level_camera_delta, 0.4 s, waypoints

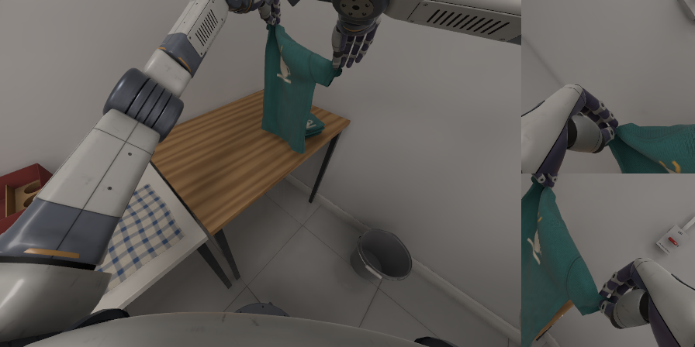R 186 134 481, 15 93 34, 37 -37 85, 0, tips 17 44 122, 22 58 126, 4 54 124, -13 51 122, -28 53 109. L 44 86 722, 38 73 57, -41 68 -61, 0, tips 14 -45 122, 22 -55 126, 3 -54 126, -13 -48 122, -28 -50 109. Base. Head 4 48. Camera 515, 0 74 67, 100 0 0

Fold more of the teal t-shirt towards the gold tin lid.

R484536503499500501500t502519491i498485494m501495498r500500500l500501500 L483536503498500501500t504481491i498515494m501508496r500500500l500499500 B500500500
